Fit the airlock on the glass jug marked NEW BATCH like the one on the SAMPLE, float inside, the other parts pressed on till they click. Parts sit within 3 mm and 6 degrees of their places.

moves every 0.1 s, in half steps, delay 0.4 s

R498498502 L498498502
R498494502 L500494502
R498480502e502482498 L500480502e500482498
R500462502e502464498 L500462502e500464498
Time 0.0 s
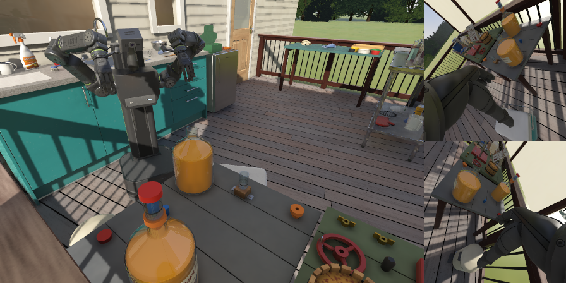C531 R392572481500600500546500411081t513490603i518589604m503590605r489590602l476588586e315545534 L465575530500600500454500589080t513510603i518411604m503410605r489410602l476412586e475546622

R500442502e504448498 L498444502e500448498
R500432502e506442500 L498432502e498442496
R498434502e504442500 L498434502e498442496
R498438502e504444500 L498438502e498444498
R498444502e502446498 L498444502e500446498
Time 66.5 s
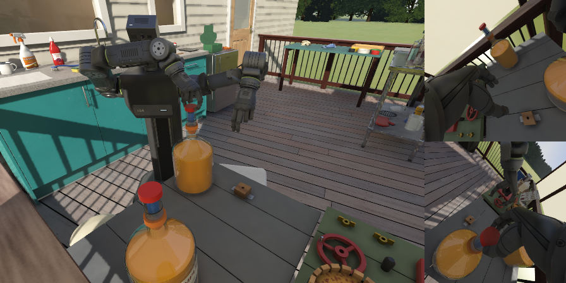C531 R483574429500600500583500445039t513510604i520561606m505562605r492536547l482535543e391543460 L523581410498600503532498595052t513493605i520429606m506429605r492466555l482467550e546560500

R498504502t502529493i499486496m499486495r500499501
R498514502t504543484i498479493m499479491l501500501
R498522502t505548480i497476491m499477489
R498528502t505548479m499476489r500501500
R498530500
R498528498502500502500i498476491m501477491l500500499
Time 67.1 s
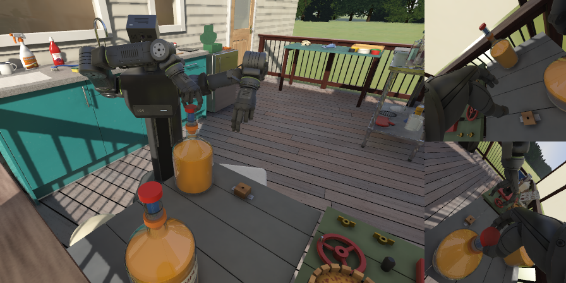C531 R483574429500600500583500445037t513511604i520560605m505561605r492536547l482535543e391543459 L523581411498600503532498595052t513493605i520429606m506429605r492466555l482467550e546560500

hold
R498522498
hold
hold
R498514500t503541485i500478494m505481494r499500499
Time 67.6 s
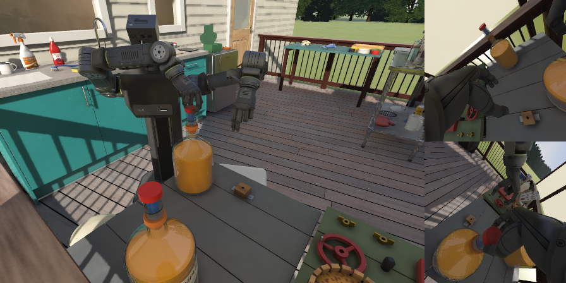C531 R483575430501600500584499445036t513512604i518561605m499560604r492536548l482535543e391544459 L522581411498600503532498595052t513493605i520429606m506429605r492466555l482467550e546560500

R498508500t502533490i500483496m505485496
R498502500t501525494i500487497m504489497
R500498502t499518497i498490498m503491498
R500496502t499514498i499492499m502493499
R498492504t499512499i499494499m502494499
R498490504t499511499i499496499m501495499
R498488504t500510499m500496499
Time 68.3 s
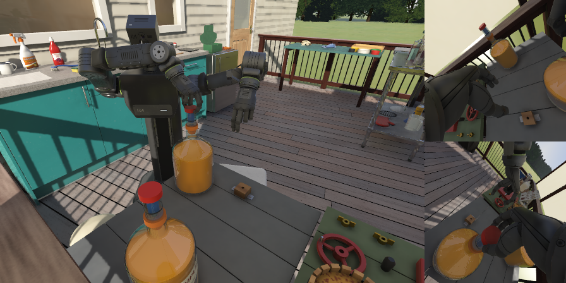C531 R483575429500600500583500445037t515511604i521561605m503561605r491536547l482535542e391544459 L523581410498600503532498595052t513493605i520429606m506429605r492466555l482467550e546560500

Rt500509499i499497499r500499501l500500501
Ri499497500r500499502l500499502
Rt500508500
Rm500496499r500500502l501499502
hold
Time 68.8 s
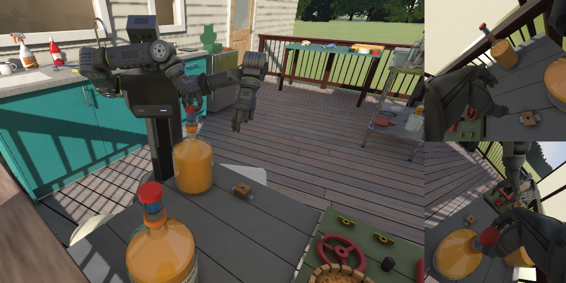C531 R483574429500600500583500445039t514509605i520560605m505561605r491536547l482535542e391544459 L523581410498600503532498595052t513493605i520429606m506429605r492466555l482467550e546560500

Rt501507499i500497499r500499501
R496494502t500504500i500499500m500498500
R496492502t500500499i500501500m500499500r500500499l500500499
R496480502t500499500m500501500
R498466502t500498500i500502500m500502499
R492458512500498500500t500499500i500501500m500501499
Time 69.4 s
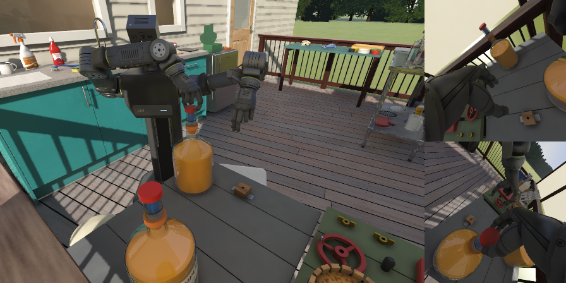C531 R483574429500600500584500445040t514509605i520561606m504562606r491535550l482534545e391543459 L523581410498600503532498595052t513493605i520429606m506429605r492466555l482467550e546560500

R482458532500494500500t499498500i500505500m500505500r500500501l500500501
R467460558500490500500t499494500i500511500m500510500r500499504l500499502
R451460585500484500500t499489500i500516500m501515500l500499504
R441462605500480500500t499490500i500514500m501513500r500499504e426466511
R433470619500478500500t499495500l501500503e420466513
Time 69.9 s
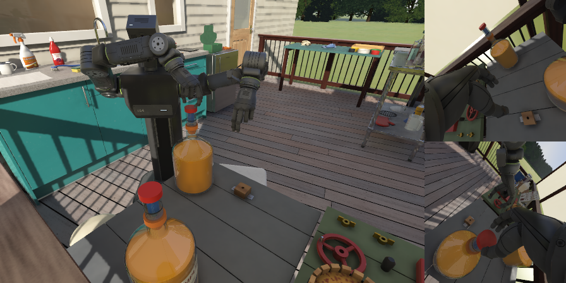C531 R483568431500600500584500446045t514507605i520564606m504564605r491535549l482534544e391541461 L523581410498600503532498595052t513493605i520429606m506429605r492466555l482467550e546560500

R431478625500476500500t500501500r500500502e422472515
R431486627502476500500t500502500e426480513
R437494613502478502500r500500501l500500501e438486511
R447498593502482502500
R463500566502488502500
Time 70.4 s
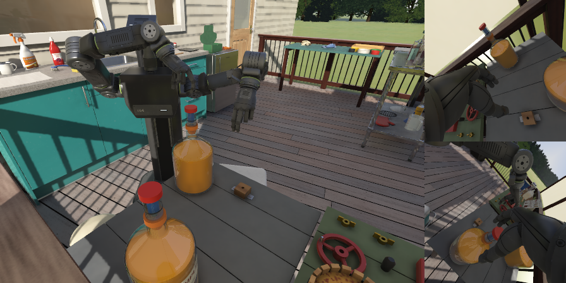C531 R472561451501600499590499457072t513497605i520581606m505580606r491534554l482533549e377535463 L523581411498600503532498595052t513493605i520429606m506429605r492466555l482467550e546560500

R478502538
hold
hold
hold
hold
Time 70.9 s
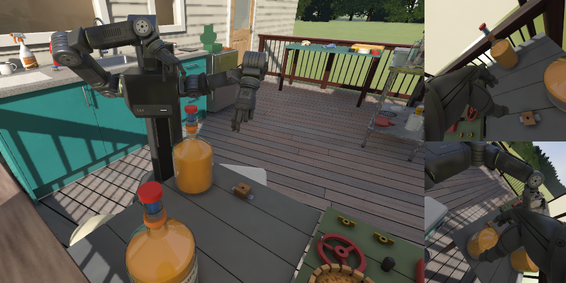C531 R462560468500600500595500468070t513498605i520581606m505580606r491534555l482533550e367532465 L523581411498600503532498595052t513493605i520429606m506429605r492466555l482467550e546560500

hold
hold
hold
hold
hold
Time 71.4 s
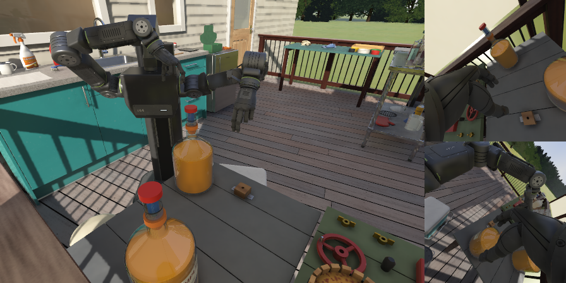C531 R462561468500600500595500468070t513498605i520581606m505580606r491534555l482533550e367532465 L523581410498600503532498595052t513493605i520429606m506429605r492466555l482467550e546560500

hold
hold
hold
hold
hold
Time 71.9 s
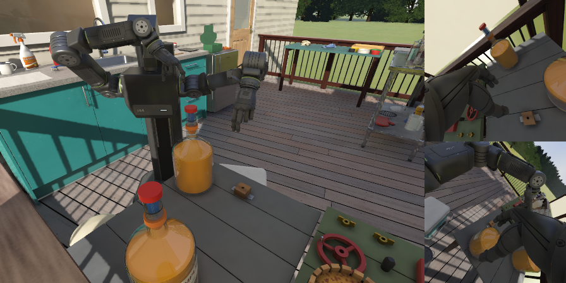C531 R462561468500600500595500468070t513498605i520581606m505580606r491534555l482533550e367532465 L523581410498600503532498595052t513493605i520429606m506429605r492466555l482467550e546560500

done
